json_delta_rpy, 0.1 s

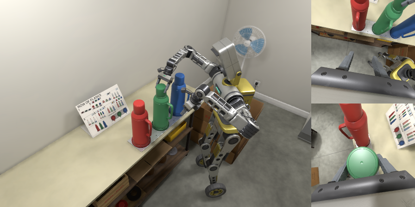R 505 -131 1178, 41 35 -84, 64 -77 0, 79. L 406 243 1280, 26 -32 -91, -77 -64 1, 55. Base. Camera 688 1135 2106, -9 -76 -64, -99 11 0

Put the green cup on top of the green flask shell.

{"right": {"grip": 0.85}}
